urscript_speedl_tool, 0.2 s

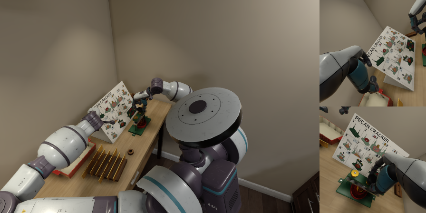R -103 828 995, -2 100 1, -93 -2 35, 16, tips 12 33 153, 32 82 155, 9 56 87. L -356 778 779, -20 94 27, 32 32 -89, 23, tips 24 -28 133, 25 -89 136, 9 -54 93. Base. Camera 1011, 4 63 78, 100 -6 0

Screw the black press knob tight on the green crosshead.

speedl(in_tool([0.000, 0.000, 0.000, 0.00, 0.00, 0.00]), a=5) # right
rq_move(248) # right
set_thumb([0.014, 0.000, -0.004]) # right
set_index([-0.017, 0.001, 0.001]) # right
set_middle([0.000, 0.000, 0.000]) # right
speedl(in_tool([0.000, 0.000, 0.000, 0.00, 0.00, 0.00]), a=5) # left
rq_move(206) # left
set_thumb([0.000, 0.000, 0.000]) # left
set_index([0.000, 0.000, 0.000]) # left
set_middle([0.000, 0.000, 0.000]) # left
set_base([0.000, 0.000, 0.00])
